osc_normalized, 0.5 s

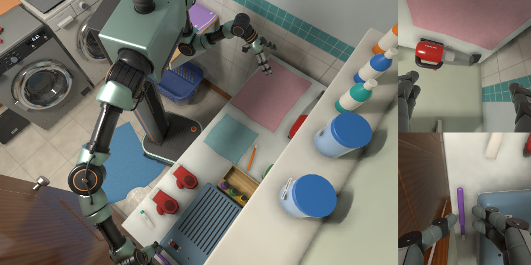R 293 -743 947, 14 4 -99, 33 94 8, 21, tips 0 -20 145, 12 18 147, -12 19 147. L 520 239 1147, 77 0 -64, 0 100 0, 126, tips 0 75 145, 12 -74 147, -12 -74 147. Base. Camera 433 -559 2033, -12 35 -93, 94 33 0

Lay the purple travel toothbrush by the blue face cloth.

[-0.091, -0.005, -0.147, 0.010, -0.004, -0.004, 0.65, 0.000, 0.000, 0.000, 0.000, 0.000, 0.000, 0.000, 0.000, 0.000, 0.000, 0.000, 0.000, 0.000, 0.000, 0.000, -1.00, 0.000, 0.000, 0.000, 0.000, 0.000, 0.000, 0.000, 0.000, 0.000, 0.000, 0.000, 0.000]
